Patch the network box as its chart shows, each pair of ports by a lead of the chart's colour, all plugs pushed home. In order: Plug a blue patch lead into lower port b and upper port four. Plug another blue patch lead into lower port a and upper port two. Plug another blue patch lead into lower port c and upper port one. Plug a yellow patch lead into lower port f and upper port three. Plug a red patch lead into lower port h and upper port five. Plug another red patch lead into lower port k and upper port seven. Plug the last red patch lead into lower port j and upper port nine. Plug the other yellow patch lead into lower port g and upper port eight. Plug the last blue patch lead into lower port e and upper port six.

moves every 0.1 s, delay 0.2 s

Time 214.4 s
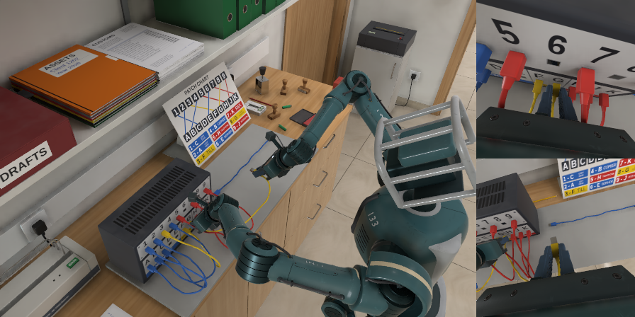C541 R511735502445574537556500583014e588673536 L459768474447577535556500583014e506697388

hold
hold
L501500499
L509497494
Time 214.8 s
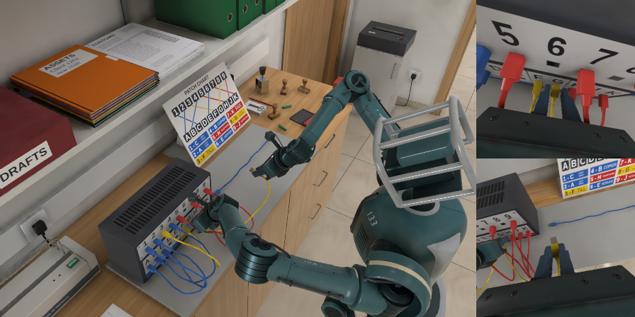C541 R510736502445574537556500583014e588673536 L458768475446577536556500583022e506697388

L519492488
R500500499 L529480483e504478479
R499500499 L533467480e508470475
R498500498 L529457481e510469474
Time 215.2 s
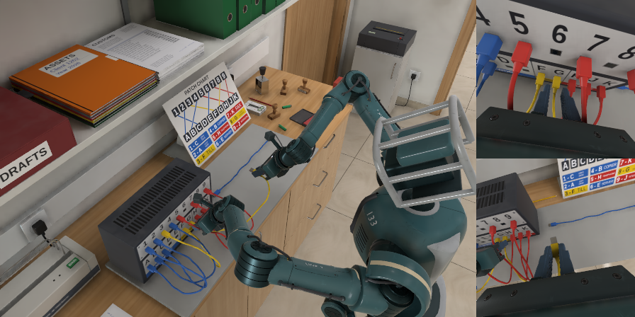C541 R510736502445575537556500583014e588673536 L464765471447577536556500583022e506694384

R496500496 L522451483e512471474
R487501490499500499500 L513450476500498501500e514474469
R476502483498500498500 L503456466501496502503e514481463
R465503476497499496500 L489467456501494502500e513490458
